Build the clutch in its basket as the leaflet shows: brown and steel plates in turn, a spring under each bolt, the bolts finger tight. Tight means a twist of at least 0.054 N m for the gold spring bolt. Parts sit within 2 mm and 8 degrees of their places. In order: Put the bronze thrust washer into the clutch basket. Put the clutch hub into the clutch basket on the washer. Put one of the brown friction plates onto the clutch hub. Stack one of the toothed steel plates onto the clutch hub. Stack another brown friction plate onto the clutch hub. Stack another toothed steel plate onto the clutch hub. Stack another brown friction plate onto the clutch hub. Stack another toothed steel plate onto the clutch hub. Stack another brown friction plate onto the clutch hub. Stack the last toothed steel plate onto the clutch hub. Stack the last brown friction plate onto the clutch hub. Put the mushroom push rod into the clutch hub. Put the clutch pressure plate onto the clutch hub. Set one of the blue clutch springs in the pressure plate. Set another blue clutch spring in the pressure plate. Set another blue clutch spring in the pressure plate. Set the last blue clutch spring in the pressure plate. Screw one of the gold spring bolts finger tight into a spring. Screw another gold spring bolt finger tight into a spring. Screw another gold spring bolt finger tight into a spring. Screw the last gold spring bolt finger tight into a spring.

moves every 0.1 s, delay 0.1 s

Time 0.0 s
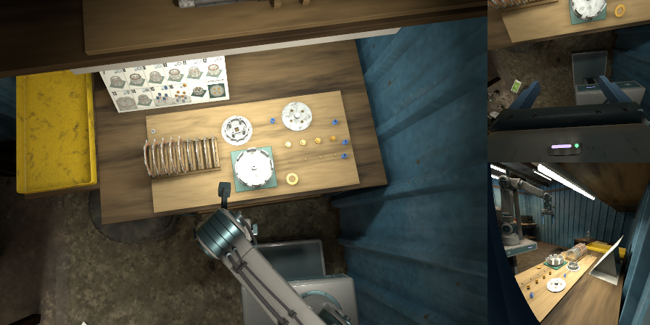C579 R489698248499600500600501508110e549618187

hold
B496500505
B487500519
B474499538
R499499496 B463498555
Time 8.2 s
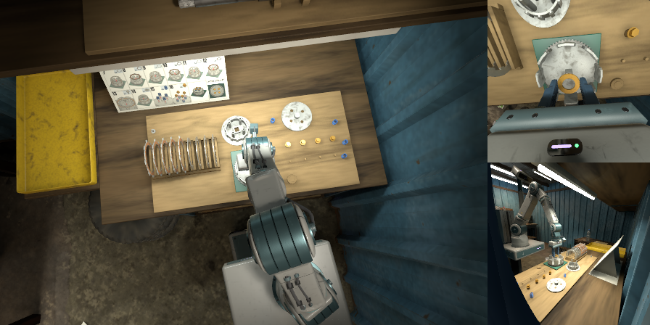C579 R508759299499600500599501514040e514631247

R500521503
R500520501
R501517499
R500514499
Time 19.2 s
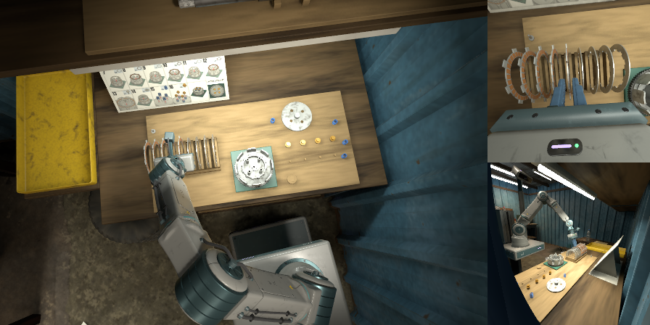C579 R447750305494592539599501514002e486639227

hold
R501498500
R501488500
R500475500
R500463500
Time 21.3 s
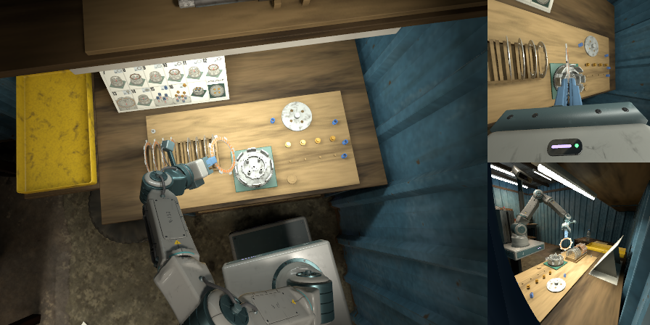C579 R478728298551574545577438514002e487635211

R518518496502500481500
R518517496502499480500
R518517496502499480500
R517518496502500481500
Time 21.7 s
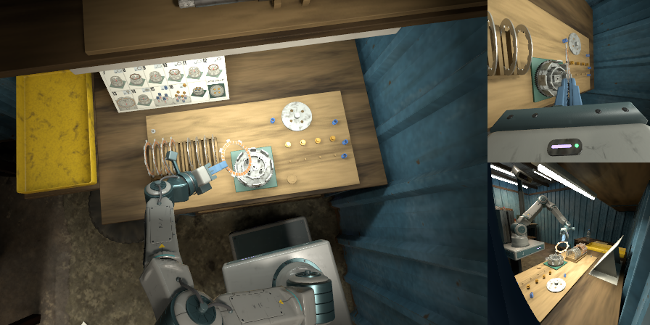C579 R486735296569555547557418512002e474646209

R516519496502500481500
R515518496501499481500e471542494
R514517496501499482500e474542494
R511514497502500486500e481534497
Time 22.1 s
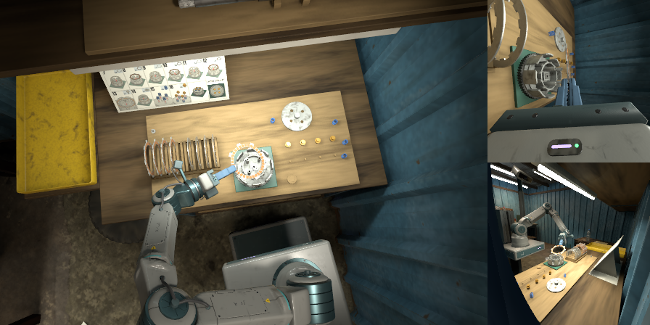C579 R493743294581532549531406510002e461662207

R507510498501500490500
R504505499500500495500
hold
hold
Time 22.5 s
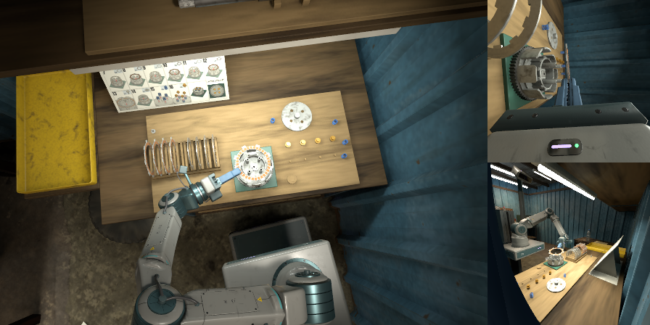C579 R496748293585518549516402509002e455673206

hold
R501508500
R503517500500499499500
R503521500
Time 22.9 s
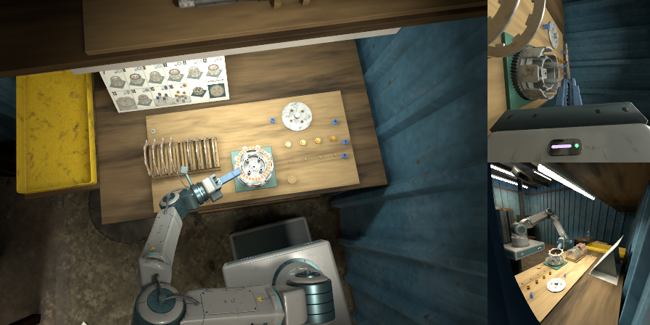C579 R497751293585518550516402509002e454675206

R502521499
R502517499
R501513500
R501507500
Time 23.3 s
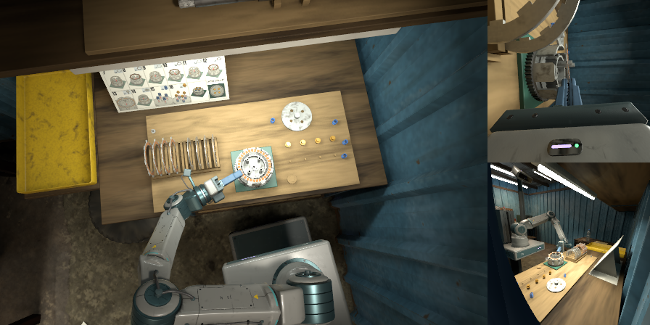C579 R497758293585517550515402509002e452681208

R500503500
R500500500
hold
hold
hold
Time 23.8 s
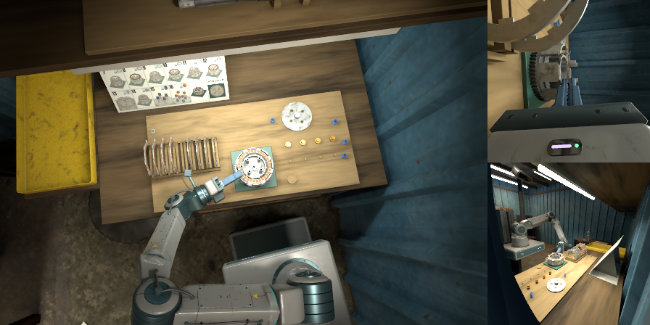C579 R497759293585518550515402509002e451682208

R500500500500500500510
hold
hold
hold
R496499498
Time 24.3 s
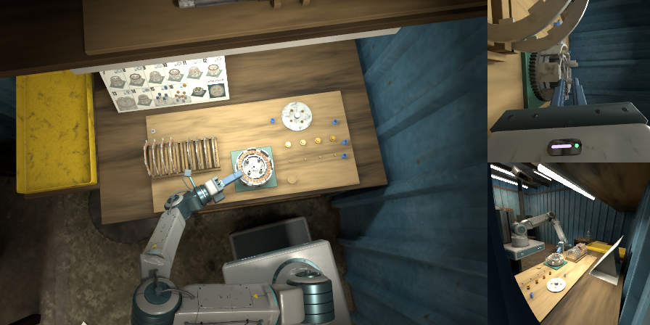C579 R497759293585518550515402509012e451682208

R489497494
R486494491
R488490492
R494490496
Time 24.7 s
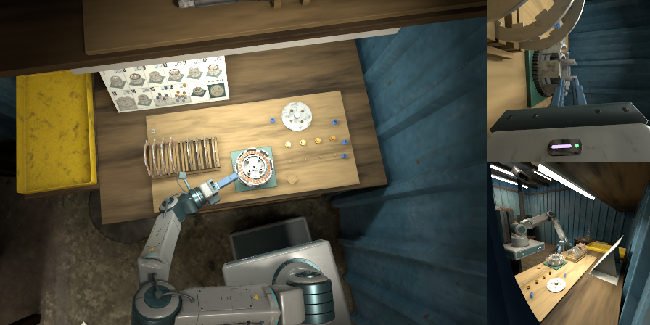C579 R493757291585518550515402509012e452681206

R498495499
hold
R500500500
hold
R500500500499500502500
